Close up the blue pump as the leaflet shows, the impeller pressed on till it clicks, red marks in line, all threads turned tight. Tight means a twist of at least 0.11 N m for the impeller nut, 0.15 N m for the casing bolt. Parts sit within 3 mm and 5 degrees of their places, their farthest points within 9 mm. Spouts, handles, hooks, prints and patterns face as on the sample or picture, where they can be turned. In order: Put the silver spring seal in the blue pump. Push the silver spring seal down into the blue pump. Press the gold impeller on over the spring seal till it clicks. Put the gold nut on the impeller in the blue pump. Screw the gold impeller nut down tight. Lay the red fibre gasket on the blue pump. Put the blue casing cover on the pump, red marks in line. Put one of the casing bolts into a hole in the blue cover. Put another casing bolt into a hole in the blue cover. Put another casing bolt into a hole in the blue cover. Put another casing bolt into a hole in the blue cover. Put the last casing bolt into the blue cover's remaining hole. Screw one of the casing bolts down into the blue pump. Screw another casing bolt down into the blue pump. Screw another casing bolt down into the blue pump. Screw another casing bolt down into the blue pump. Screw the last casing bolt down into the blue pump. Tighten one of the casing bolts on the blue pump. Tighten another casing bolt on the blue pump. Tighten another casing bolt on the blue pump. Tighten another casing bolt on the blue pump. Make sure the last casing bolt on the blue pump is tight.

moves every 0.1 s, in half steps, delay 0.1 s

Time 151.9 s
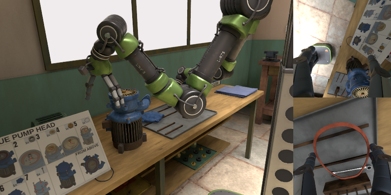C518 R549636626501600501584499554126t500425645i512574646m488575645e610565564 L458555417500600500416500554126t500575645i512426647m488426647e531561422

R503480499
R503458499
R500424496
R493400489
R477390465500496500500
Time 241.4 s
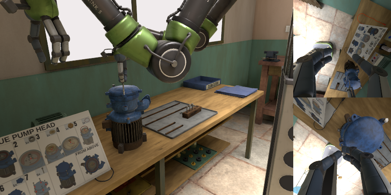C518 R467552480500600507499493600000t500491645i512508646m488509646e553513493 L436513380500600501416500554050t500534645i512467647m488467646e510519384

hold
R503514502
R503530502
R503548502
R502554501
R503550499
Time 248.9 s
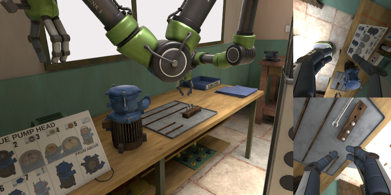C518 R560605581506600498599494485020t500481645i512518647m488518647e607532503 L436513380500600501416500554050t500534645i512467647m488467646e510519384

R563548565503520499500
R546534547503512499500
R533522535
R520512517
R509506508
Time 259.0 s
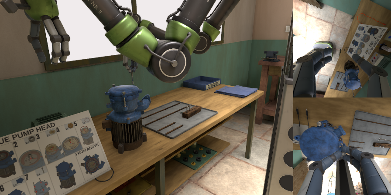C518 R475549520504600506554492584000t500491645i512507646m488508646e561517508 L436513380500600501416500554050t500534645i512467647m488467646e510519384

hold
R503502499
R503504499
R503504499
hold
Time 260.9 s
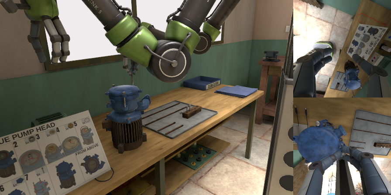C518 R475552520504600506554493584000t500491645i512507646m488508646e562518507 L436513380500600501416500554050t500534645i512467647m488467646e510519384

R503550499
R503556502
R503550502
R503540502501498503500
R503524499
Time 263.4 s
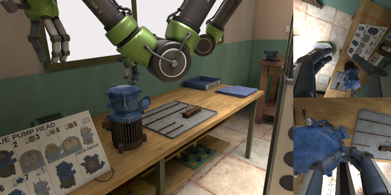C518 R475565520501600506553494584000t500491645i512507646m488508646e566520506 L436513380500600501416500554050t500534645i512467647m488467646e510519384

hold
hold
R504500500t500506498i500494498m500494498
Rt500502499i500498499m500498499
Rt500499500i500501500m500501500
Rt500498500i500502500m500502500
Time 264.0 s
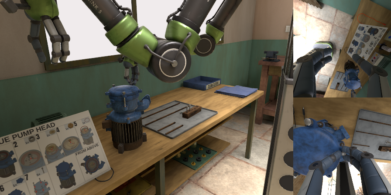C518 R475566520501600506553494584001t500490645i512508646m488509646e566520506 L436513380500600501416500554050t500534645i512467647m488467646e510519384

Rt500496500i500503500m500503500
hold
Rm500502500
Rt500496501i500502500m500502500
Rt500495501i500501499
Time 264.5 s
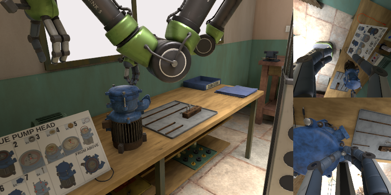C518 R475566520501600506553494584006t500489644i512511646m488512646e566520506 L436513380500600501416500554050t500534645i512467647m488467646e510519384

hold
Rt500495502
R502498501t500495502
R501496498t500494502m500499500
R501492498
R503488499
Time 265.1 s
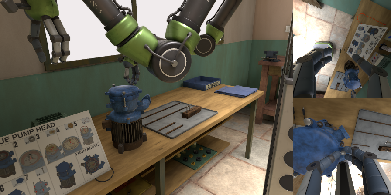C518 R475565520501600506553494584009t500487644i512512645m488513646e566520506 L436513380500600500416500554050t500534645i512467647m488467646e510519384

R502482501
R502478501
Rt500500501i500501501m500501500
R503488502t500502500i500502501m500502500
hold
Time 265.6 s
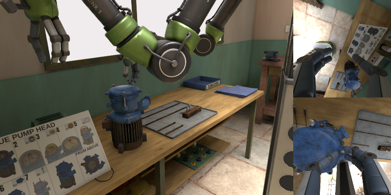C518 R474562520501600506553494584013t500483646i512513646m488512646e566520506 L436513380500600501416500554050t500534645i512467647m488467646e510519384

hold
hold
R512490507500502500500t500497500i500504500m500504500
R524482515500504500500
R552482537499512502500t500497500
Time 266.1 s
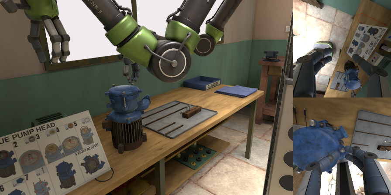C518 R476561521501600506554494584017t500482646i512516646m488516646e566520507 L436513380500600501416500554050t500534645i512467647m488467646e510519384

R578488556497518501500
R603500573497526501500
R613510580498532499500
R615524581498536499500
R613538580498540499500
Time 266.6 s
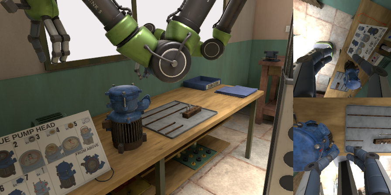C518 R494561535501600505568496573020t500481646i512518646m488518646e581526508 L436513380500600501416500554050t500534645i512467647m488467646e510519384

R608554577498544499500
R602564575498546499500
R599572571498548499500
R598574570499548497500
R598574570501550498500
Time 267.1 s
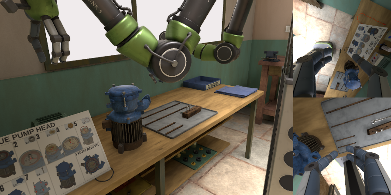C518 R515574550503600502588496547020t500481646i512518646m488518646e596531504 L436513380500600501416500554050t500534645i512467647m488467646e510519384

R596574569501550498500
R596574569501550498500
R597576568499548497500
R598576570499546497500
R598576570501546498500
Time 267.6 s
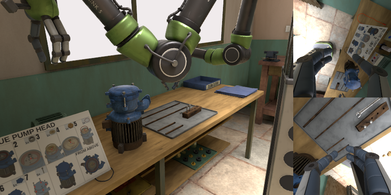C518 R534590564505600500599495514020t500481646i512518646m488518646e604532500 L436513380500600501416500554050t500534645i512467647m488467646e510519384

R599576571501544498500
R599578569501542498500
R597576568502538497500
R592572567502532497500
R583562559502526497500
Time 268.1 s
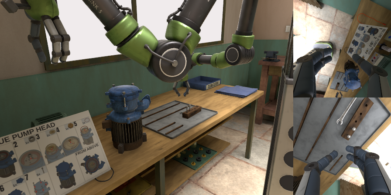C518 R554606579506600498599494485020t500481646i512518646m488518646e606532502 L436513380500600501416500554050t500534645i512467647m488467646e510519384

R570552551501520498500
R552538537
R536528525
R522516514
hold
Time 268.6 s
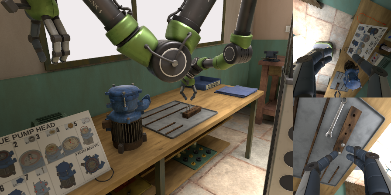C518 R565614587506600498597493476020t500481646i512518646m488518646e606531506 L436513381500600500416500554050t500534645i512467647m488467646e510519384

hold
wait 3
R501498498
R499498497
hold
hold
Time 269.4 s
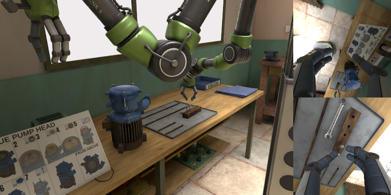C518 R565614587507600498597493476020t500481646i512518646m488518646e606531506 L436513380500600500416500554050t500534645i512467647m488467646e510519384

hold
R500516500
R500532500
R500546500
R503552499
R503548499
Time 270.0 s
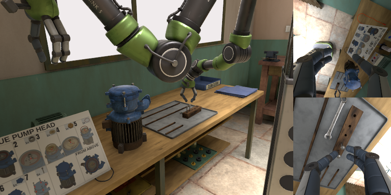C518 R564619587507600498597493477020t500481646i512518646m488518646e605531508 L436513380500600500416500554050t500534645i512467647m488467646e510519384

R503536499
R501522498
R503510499
hold
hold
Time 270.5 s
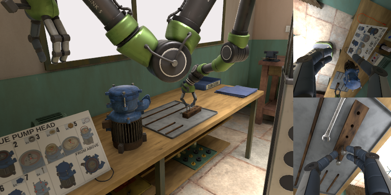C518 R564625587507600498597493477020t500481646i512518646m488518646e604531511 L436513380500600500416500554050t500534645i512467647m488467646e510519384

hold
R502498501t500504500i500496500m500497500
R501498503t500505500m500496500
Rt500505500i500496500
R502498501t500505500i500495500m500496500
Rt500505500m500496500
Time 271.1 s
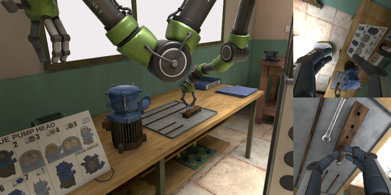C518 R564625587507600498597493476010t500486646i512513646m488514646e604531511 L436513380500600500416500554050t500534645i512467647m488467646e510519384

Rt500505500i500495500m500496500
Rt500505500i500495500m500496500
Rt500501500i500495500m500496500
Ri500495500m500501500
Rt500504498i500498499m500498499
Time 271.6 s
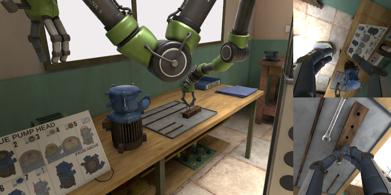C518 R564625587507600498597493476003t500489646i512508647m488510647e604531511 L436513380500600500416500554050t500534645i512467647m488467646e510519384

Rt500509496i500496498m500496498
R502496501t500512495i500494497m500493497
R502484501t500509497i500494497m500494498
R502468501t500507497
R503452499
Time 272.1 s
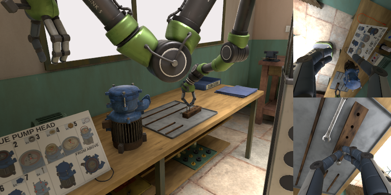C518 R564623587507600498597493476001t500492645i512509647m488511646e605531510 L436513381500600500416500554050t500534645i512467647m488467646e510519384

R501444498m500493498
R501448498
R501460498t500507497i500493497m500493497
R503476499t500508497
hold
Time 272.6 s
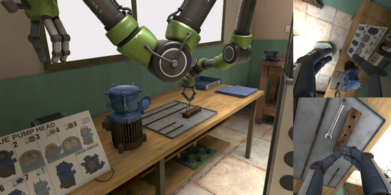C518 R564614587507600498597493476000t500492645i512508647m488510646e606531506 L436513380500600500416500554050t500534645i512467647m488467646e510519384

hold
hold
R503480499t500509496i500492497m500493497
R501460498500498500500
R499428497500496500500
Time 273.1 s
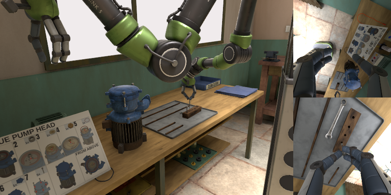C518 R565611587507600498597493477000t500492645i512508647m488510646e606532506 L436513381500600500416500554050t500534645i512467647m488467646e510519384

R493402493500492500500
R475390480500488500500m500492497
R455390463500486500500t500510496
R435400445500484500500i500492496
R421410434500482500500
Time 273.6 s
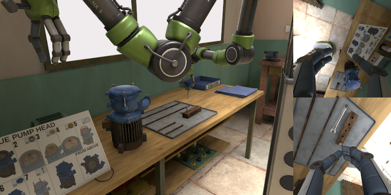C518 R558591582507600499599493484000t500492645i512508647m488510646e607532501 L436513380500600500416500554050t500534645i512467647m488467646e510519384

R415416428499480502500
R412418429499478502500
R412420429499478502500
R411420428499476502500
R411420428497476501500
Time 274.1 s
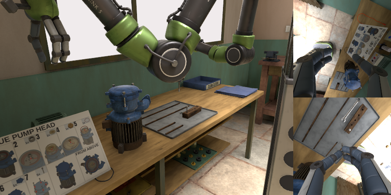C518 R540574568507600501600493500000t500492645i512508646m488510646e605532500 L436513380500600500416500554050t500534645i512467647m488467646e510519385

R411420428497476501500
R412422429500474500500
R412420429500474500500
R413420427499474502500
R411420428499474502500
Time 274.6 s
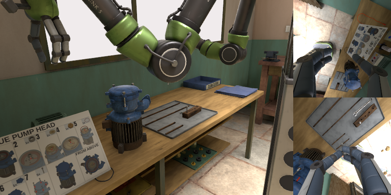C518 R521557553507600502598493518000t500492645i512508646m488510646e597531504 L436513380500600500416500554050t500534645i512467647m488467646e510519385

R411422428499474502500
R411424428498472499500
R409428427498472499500
R407434423498472499500
R402444420499474502500
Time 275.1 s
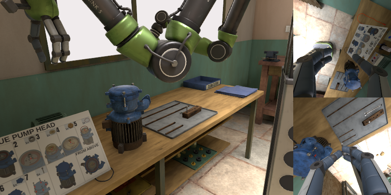C518 R502542538507600503593493536000t500492645i512508646m488510646e582527508 L436513380500600500416500554050t500534645i512467647m488467646e510519384

R400454419499474502500
R396466417499476502500
R396474414500476500500
R394484413500476500500
R394492413500476500500
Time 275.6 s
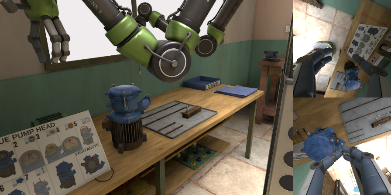C518 R480536520507600504585492552000t500492645i512508646m488510646e565519506 L436513380500600500416500554050t500534645i512467647m488467646e510519384

R393496414500478500500
R393498414499478502500
R393498414499480502500
R396500414499482502500
R400508419499484502500
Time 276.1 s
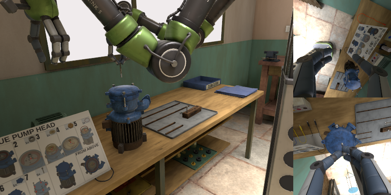C518 R457536502507600505576492565000t500492645i512508646m488510646e548508501 L436513380500600500416500554050t500534645i512467647m488467646e510519384

R412522426501486503500
R439544450501488503500
R468560473501490503500
R491558492499494502500
R503546499
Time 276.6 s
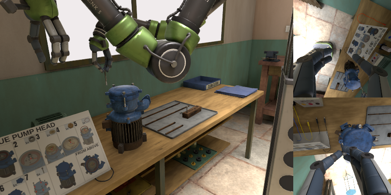C518 R444544492506600506570491571000t500492645i512508646m488510646e539500497 L436513380500600501416500554050t500534645i512467647m488467646e510519385

R505526503
hold
hold
hold
hold
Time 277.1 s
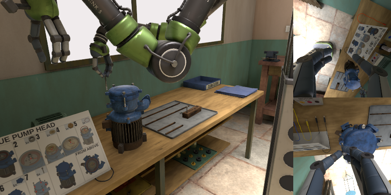C518 R444548492506600506570492571000t500492645i512508646m488510646e540500497 L436513380500600501416500554050t500534645i512467647m488467646e510519384

hold
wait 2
R506498501
hold
hold
R503496502t500509496i500492497m500491496
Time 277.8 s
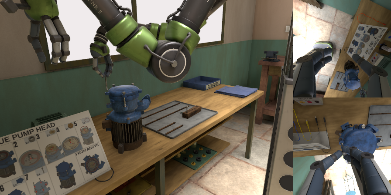C518 R445548492506600506570492571000t500492645i512508646m488510646e540501497 L436513380500600501416500554050t500534645i512467647m488467646e510519384

hold
hold
R504500500
R503502499497500501500
R503504499
